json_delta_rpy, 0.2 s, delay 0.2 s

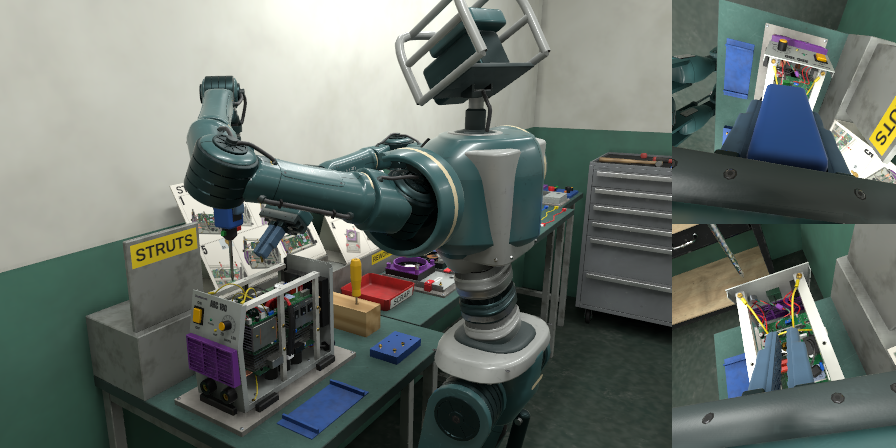R 419 187 1106, 6 76 -64, 100 -8 -1, 8. L 385 305 1233, 0 0 -100, 100 2 0, 44. Base. Camera -421 1026 1480, 59 -77 -26, -80 -60 -2

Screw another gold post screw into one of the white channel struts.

{"right": {"position": {"x": 1.4, "y": 1.5, "z": -11.3}, "grip": 0.00}, "left": {"grip": 0.31}}
